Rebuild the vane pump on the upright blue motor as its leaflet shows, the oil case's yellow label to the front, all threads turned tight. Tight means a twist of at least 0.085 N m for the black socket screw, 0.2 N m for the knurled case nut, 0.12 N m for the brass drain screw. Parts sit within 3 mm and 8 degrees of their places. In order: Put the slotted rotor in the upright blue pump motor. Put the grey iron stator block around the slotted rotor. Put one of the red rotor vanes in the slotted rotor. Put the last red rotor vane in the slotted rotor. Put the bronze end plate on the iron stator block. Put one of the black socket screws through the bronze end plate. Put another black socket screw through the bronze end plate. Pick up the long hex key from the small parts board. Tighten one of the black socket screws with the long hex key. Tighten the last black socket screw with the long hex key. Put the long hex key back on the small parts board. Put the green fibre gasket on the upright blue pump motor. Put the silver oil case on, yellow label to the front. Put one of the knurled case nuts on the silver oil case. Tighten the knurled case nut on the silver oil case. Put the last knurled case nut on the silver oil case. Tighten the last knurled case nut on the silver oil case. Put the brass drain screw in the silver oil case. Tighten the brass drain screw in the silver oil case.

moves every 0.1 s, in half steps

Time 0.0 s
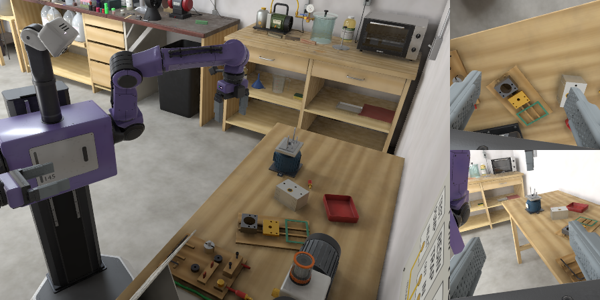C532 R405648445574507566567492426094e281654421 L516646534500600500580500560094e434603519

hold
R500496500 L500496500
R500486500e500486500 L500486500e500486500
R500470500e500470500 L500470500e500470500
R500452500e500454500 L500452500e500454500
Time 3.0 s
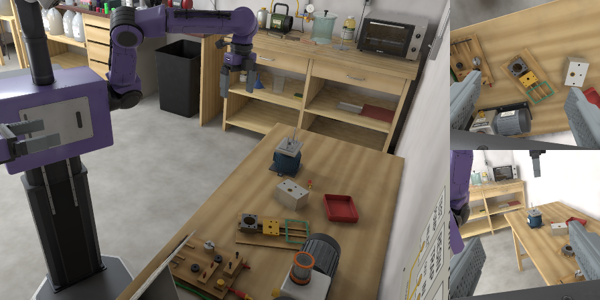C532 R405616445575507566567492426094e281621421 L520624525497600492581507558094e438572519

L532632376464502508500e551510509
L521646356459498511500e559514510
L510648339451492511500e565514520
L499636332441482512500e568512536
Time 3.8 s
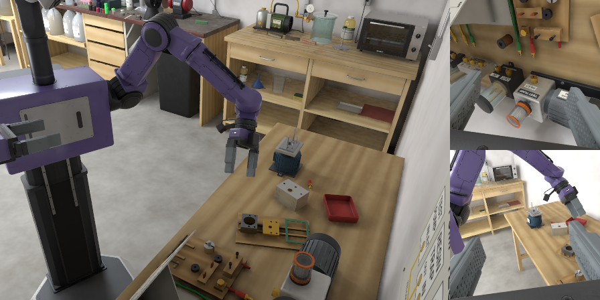C532 R405616445575507566567492426094e281622421 L523665476492578438568550554094e461577531

L453512353448446529500e567526584
L452490373456442537500e564532588
L464472406465434548500e562540596
L480464441472426564500e561548602
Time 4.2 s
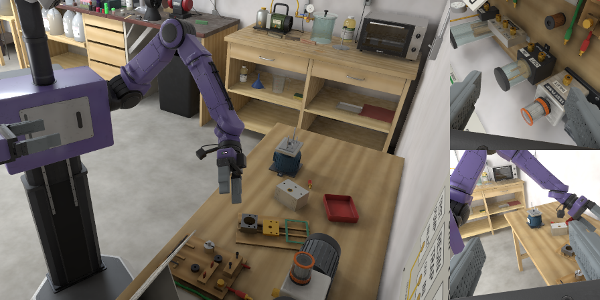C532 R405616445575507566567492426094e281621421 L515666449506554416533579553094e472582545

L497474478479420581500e559560605
L508494507484416601500e554572599
L506514528491418613500e548580591
L494524534495424617500e541580580
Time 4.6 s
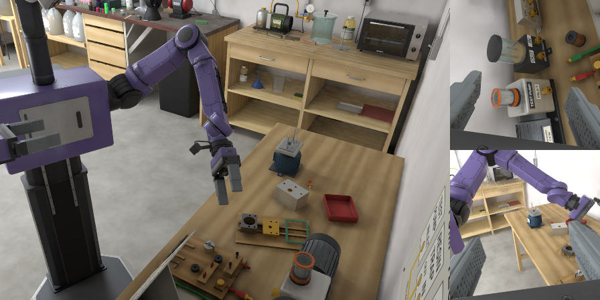C532 R405616445575507566567492426094e281622421 L515664447519553417461582543094e482593562

L474524536499438612500e532578570
L460518533500450602500e524572561
R498500500 L454512529502462592500
L455506525501470580500
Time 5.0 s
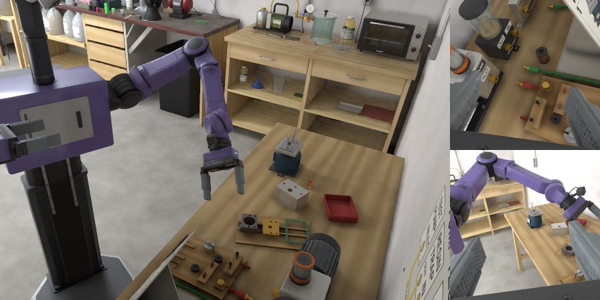C532 R405616445574507566567492426094e281621421 L511667453511562422413544522094e486606573

L463506522502476568500
L473508518503480554500
L483506511502488536500
L492504506501494520500
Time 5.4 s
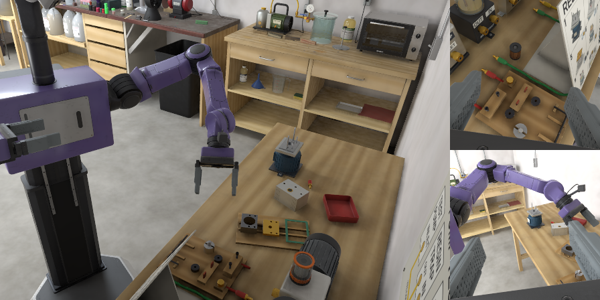C532 R405616445574507566567492426094e281621421 L505669457496564424400503508094e487612578

hold
hold
L500500500
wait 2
E489501
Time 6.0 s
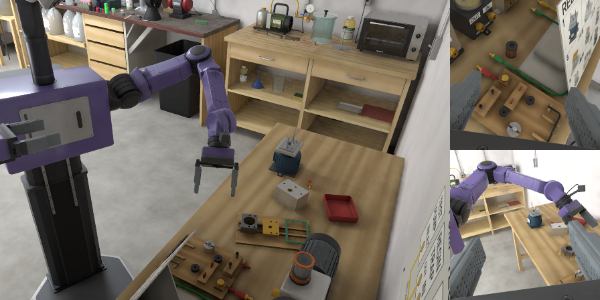C532 R405616445575507566567492426094e281621421 L504669457495564424400500507094e488613578

E466502
E434504
E401505
E372507
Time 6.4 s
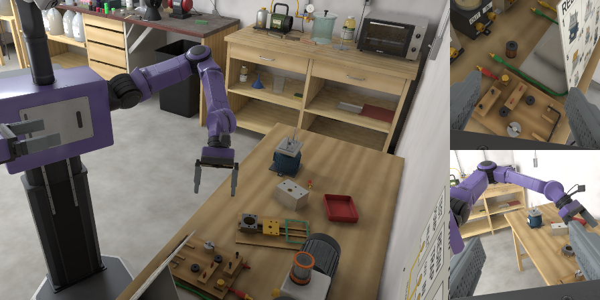C532 R405616445575507566567492426094e281621421 L504669457495564424400500507094e488613578

E351508
E339509
E338509
E347509
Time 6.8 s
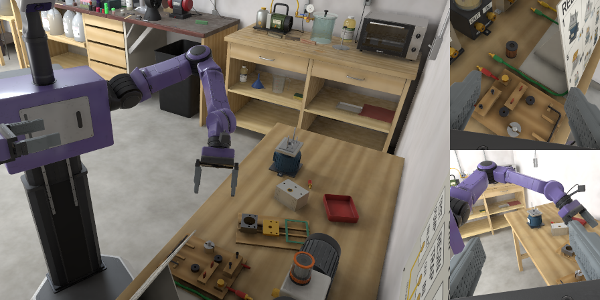C532 R405616445575507566567492426094e281621421 L504669457495564424400500507094e488613578

E367507
E395506
E431504
hold
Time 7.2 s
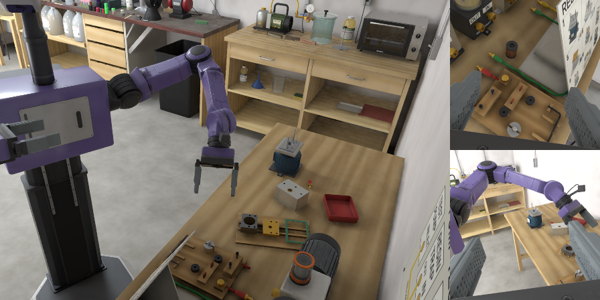C532 R405616445575507566567492426094e281621421 L504669457495564424400500507094e488613578

hold
hold
hold
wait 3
B500500502
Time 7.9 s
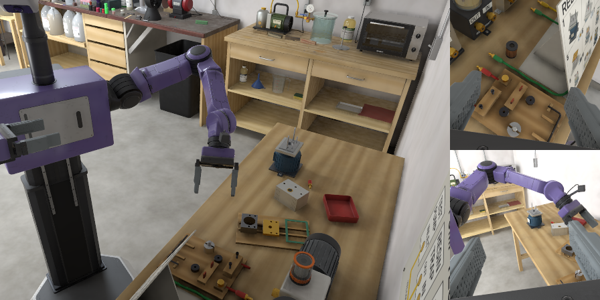C532 R405616445575507566567492426094e281621421 L504669457495564424400500507094e488613578

B500500506
B500500513
B500500520
B500500527
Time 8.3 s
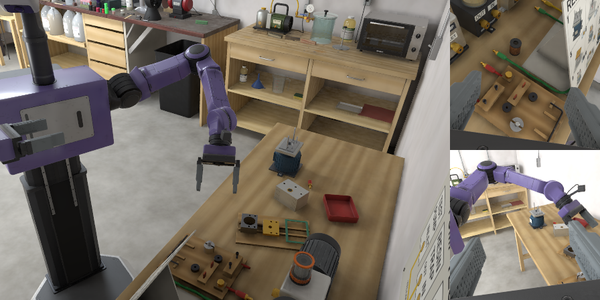C532 R407616446572507569569492428094e284621419 L506669461497564423400500504094e486613582

R502500502 L502500502 B500500534
B500500540
B500500546
B500500552
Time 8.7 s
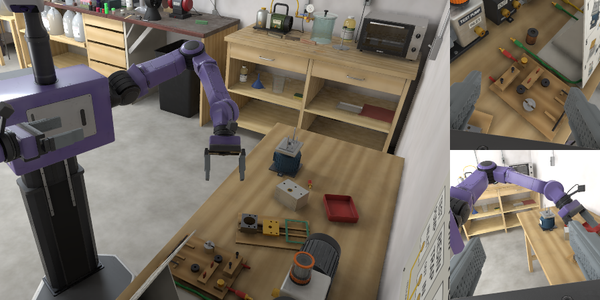C532 R416616451565507576576492436094e297621411 L513669477505564424400500493094e480613595

L499500502 B500500558
B500500563
R501500503 B500500567
L501498503 B500500572
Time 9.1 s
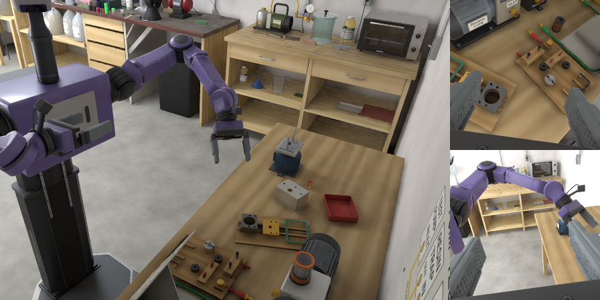C532 R427616460553507585585492448094e318621401 L519669500516564425402500478094e466613614

B500500576
L501500503500498500500 B500500580
L499500502 B500500582
B500500585
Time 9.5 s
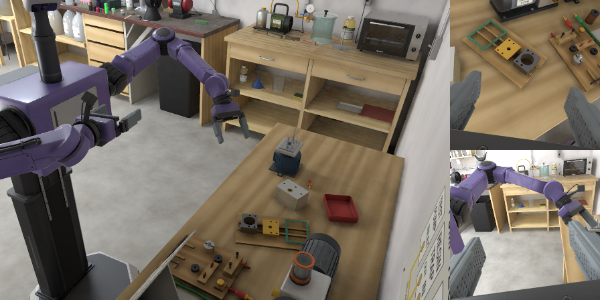C532 R442616478530507595595492470094e347621394 L521669539535564432411500455094e445613635

B500500588
B500500590
B500500591
B500500592
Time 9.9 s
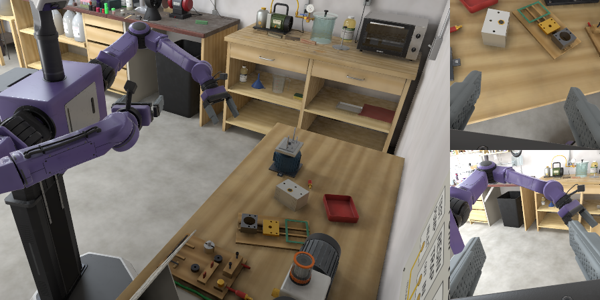C532 R452616499506507600600492495094e381621394 L514669578551564442425500434094e416613651

B500500592
B500500592
B500500591
B500500590
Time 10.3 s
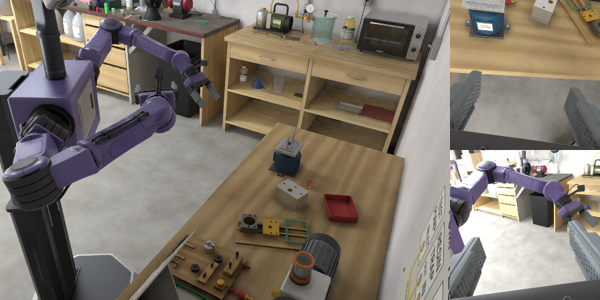C532 R456616519483507598598492517094e415621403 L499669610562564455442500419094e383613661

B500500587
B500500585
B500500582
B500500579
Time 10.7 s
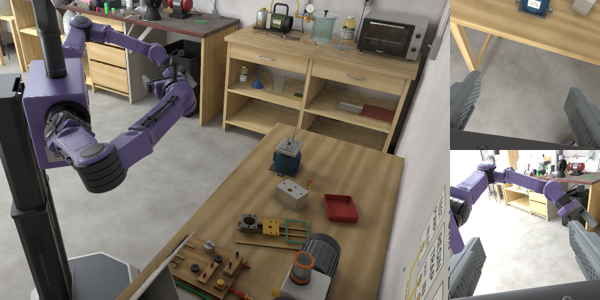C532 R455616545457507590590492543094e444621419 L472669644572564474466500406094e351613661

B500500575
B500500571
B500500567
B500500562
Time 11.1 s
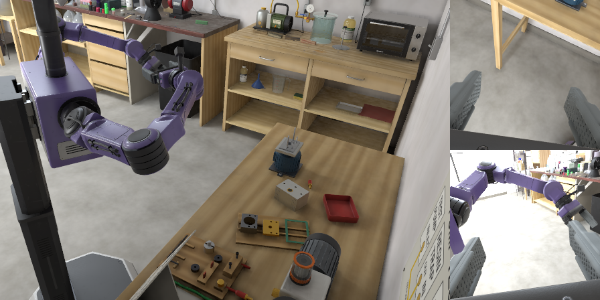C532 R450616563440507580579492561094e464621438 L446669663576564489486500401094e324613656

B500500556
B500500550
L502500498 B500500544
R502500498 B500500538
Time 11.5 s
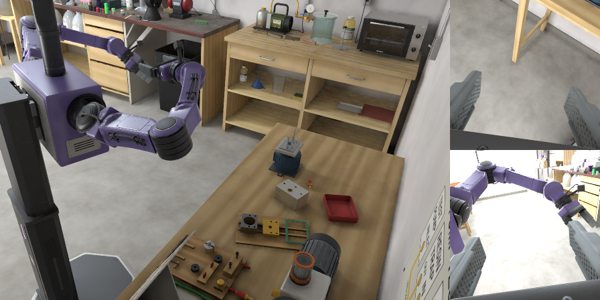C532 R444616575429507570569492572094e476621454 L425669674577564500501500400094e306613649

B500500532
B500500525
B500500519
L502500499 B500500511
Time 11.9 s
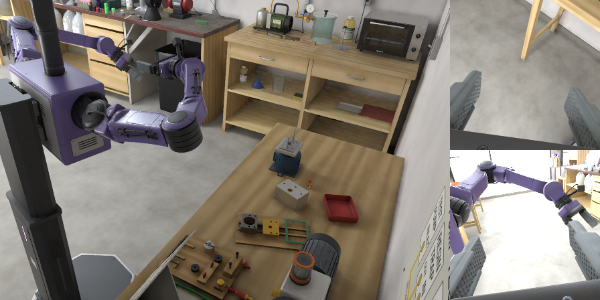C532 R441616581424507564564492577094e482621462 L414669678576564506508500400094e297613644

R501500498 L502500499500502500500 B500500505
B504500501
B512500500
R502500501 B521500500
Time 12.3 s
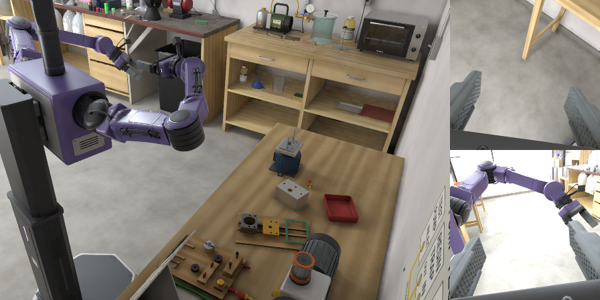C532 R441616582423507564563492577094e484621465 L414668679577564506508500400094e297613645

B530500500
B538500500
B546500500
B553500500
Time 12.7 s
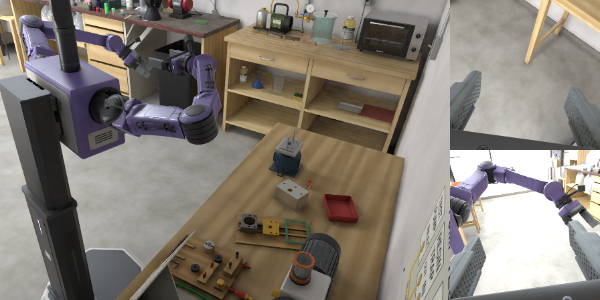C532 R451616593423507564563492577094e494621475 L424669690576564506508500400094e307613655

L502500501 B559500500
B564500500
B569500500
B573500501
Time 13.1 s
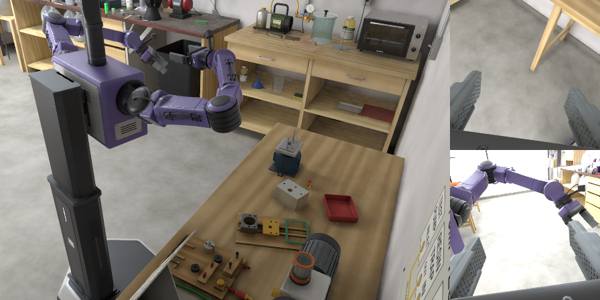C532 R469616611423507564563492577094e511621493 L442669708576564506508500400094e325613673

B575500501
B576500501
B576500500
B575500501
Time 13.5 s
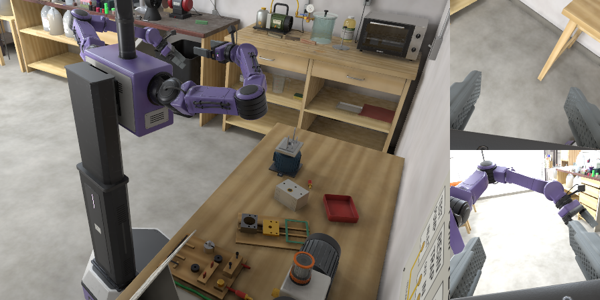C532 R490616634423507563563492577094e533621516 L463669731576564506509500400094e346613695

B573500501
B570500501
B566500500
B561500500
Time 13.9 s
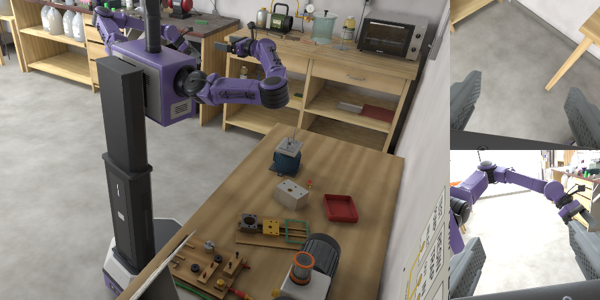C532 R508616653423507563563492577094e553621536 L481669749576564506509500400094e366613716

B555500500
B548500501
B540500501
B532500500
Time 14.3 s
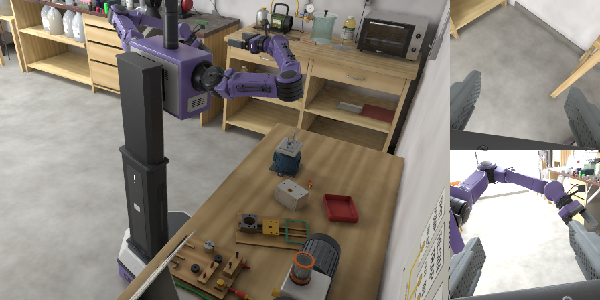C532 R524616670423507563563493578094e567621551 L497669766576564506509499400094e379613730

B524500500
B515500500
B506500499
B501500494
